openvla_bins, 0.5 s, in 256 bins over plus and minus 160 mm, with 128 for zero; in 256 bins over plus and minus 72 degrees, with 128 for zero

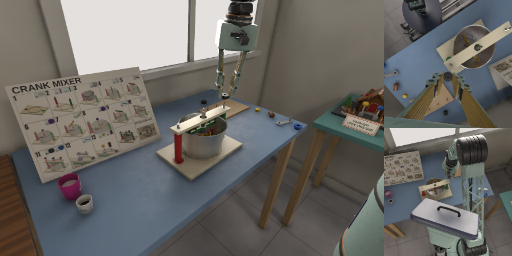R 130 -142 818, -7 83 55, -100 -3 -9, 29. Base. Camera 488, 3 -86 -51

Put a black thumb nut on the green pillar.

124 135 103 126 94 102 27 128 128 128
